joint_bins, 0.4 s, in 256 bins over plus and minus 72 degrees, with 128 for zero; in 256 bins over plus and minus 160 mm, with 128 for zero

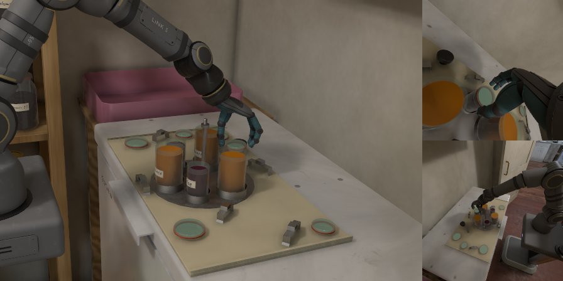R joints -17 27 -9 100 -27 21 46, 577 57 100, 0 0 -100, 97 -23 0, 52, tips 12 7 105, 18 72 106, 3 71 105. Torso joints 553. Base. Camera 71 -927 562, 38 84 -39, 92 -39 5

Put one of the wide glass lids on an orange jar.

133 128 142 114 137 139 109 231 128 126 128 127 131 128 128 131 128 128 128 128 128
